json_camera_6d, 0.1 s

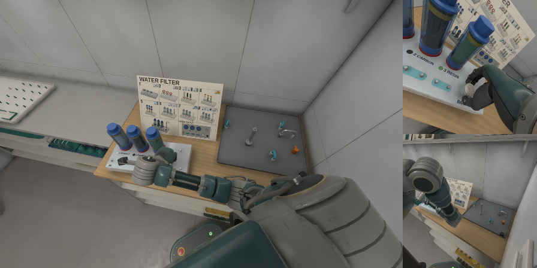R -156 130 700, 1 55 83, 23 -81 53, 33, tips 15 23 124, 24 70 125, 6 72 126, -10 42 56, -22 42 51. Base. Head -27 56. Camera 738, 0 -56 -83
{"arm": {"position": [-0.156, 0.130, 0.700], "rotation": [-0.972, -0.188, 0.140, 0.234, -0.812, 0.534], "gripper": 0.033, "thumb": [0.015, 0.023, 0.124], "index": [0.024, 0.070, 0.125], "middle": [0.006, 0.072, 0.126], "ring": [-0.010, 0.042, 0.056], "little": [-0.022, 0.042, 0.051]}, "base": [0.000, 0.000, 0.000], "head": [-0.469, 0.973]}

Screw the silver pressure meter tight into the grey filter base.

{"arm": {"position": [-0.156, 0.130, 0.701], "rotation": [-0.999, 0.041, -0.016, -0.043, -0.834, 0.550], "gripper": 0.036, "thumb": [0.015, 0.020, 0.124], "index": [0.024, 0.071, 0.125], "middle": [0.006, 0.074, 0.126], "ring": [-0.011, 0.043, 0.056], "little": [-0.021, 0.041, 0.051]}, "base": [0.000, 0.000, 0.000], "head": [-0.468, 0.972]}
